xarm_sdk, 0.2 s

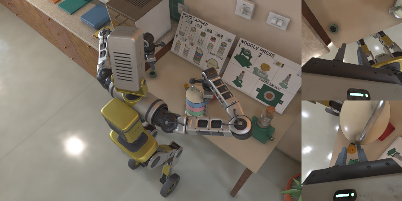R 325 -237 224, 0 0 -100, 84 54 0, 30. L 330 160 236, 0 0 -100, -63 -78 0, 36. Base. Camera -308 -586 1341, 33 44 -83, 65 -75 -14
right.set_servo_cartesian([324.6, -237.0, 223.9, -179.8, 0.0, 122.7])
right.set_gripper_position(235)
left.set_servo_cartesian([329.8, 159.9, 236.0, 179.8, -0.1, -39.0])
left.set_gripper_position(275)
base.move(0.0, 0.0, 0.0)

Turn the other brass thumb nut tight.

right.set_servo_cartesian([324.5, -237.1, 224.3, -179.8, 0.0, 153.3])
left.set_servo_cartesian([329.9, 160.0, 235.8, 179.8, -0.1, -39.0])
